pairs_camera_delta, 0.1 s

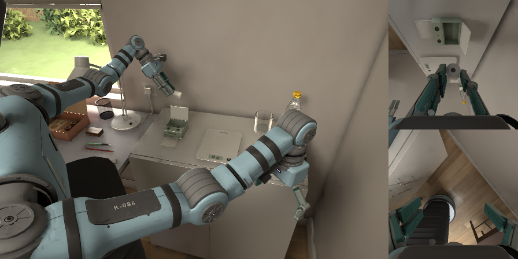R 220 181 647, 4 81 59, 47 50 -72, 120. L -109 -179 1098, 58 73 37, 28 -60 75, 29. Camera 722, -4 -81 -59

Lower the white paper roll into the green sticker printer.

R: position x=+0 y=+16 z=+12 rotation rx=+0.0 ry=+0.0 rz=+0.0 | L: position x=+1 y=+16 z=+12 rotation rx=+0.0 ry=+0.0 rz=+0.1 grip=-6
